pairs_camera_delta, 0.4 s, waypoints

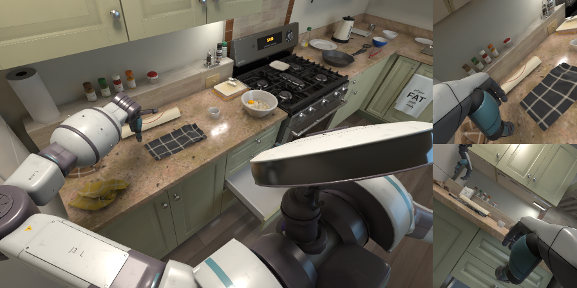R 316 76 1206, -47 22 85, -51 -86 -6, 53, tips 21 21 153, 30 94 154, 6 95 155. L -353 -51 1015, -5 70 71, 41 66 -63, 52, tips 21 -22 153, 30 -94 154, 6 -94 154. Base. Camera 1796, 4 -71 -71

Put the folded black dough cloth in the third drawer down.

R: position x=-133 y=-63 z=-48 rotation rx=+11.0 ry=-14.3 rz=+1.8 grip=+1 thumb thumb_x=+0 thumb_y=+0 thumb_z=+0 index index_x=+0 index_y=+0 index_z=+0 middle middle_x=+0 middle_y=+0 middle_z=+0 | L: position x=-1 y=-9 z=+8 rotation rx=-0.8 ry=+7.0 rz=+6.8 grip=+2 thumb thumb_x=+0 thumb_y=+1 thumb_z=+0 index index_x=+0 index_y=-1 index_z=+0 middle middle_x=+0 middle_y=-1 middle_z=+0 | base forward=+0 left=+0 turn_left=+0.0
